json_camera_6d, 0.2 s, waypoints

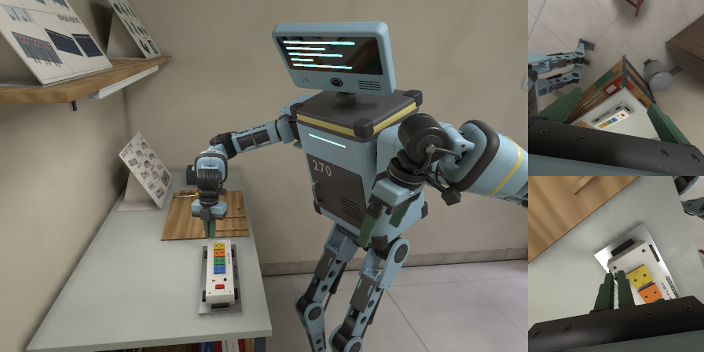R -189 204 1250, -2 94 35, 98 10 -20, 8. L 236 109 723, -18 84 51, -74 23 -63, 110. Base. Camera 715, 2 -94 -35
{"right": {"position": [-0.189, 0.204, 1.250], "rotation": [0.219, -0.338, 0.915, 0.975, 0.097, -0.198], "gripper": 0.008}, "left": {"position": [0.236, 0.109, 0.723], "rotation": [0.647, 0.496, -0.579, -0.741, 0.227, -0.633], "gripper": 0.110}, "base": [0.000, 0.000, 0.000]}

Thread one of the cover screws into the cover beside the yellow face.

{"right": {"position": [-0.188, 0.205, 1.247], "rotation": [0.208, -0.339, 0.918, 0.978, 0.094, -0.187], "gripper": 0.000}, "left": {"position": [0.236, 0.109, 0.723], "rotation": [0.647, 0.496, -0.579, -0.740, 0.227, -0.633], "gripper": 0.110}, "base": [0.000, 0.000, 0.000]}
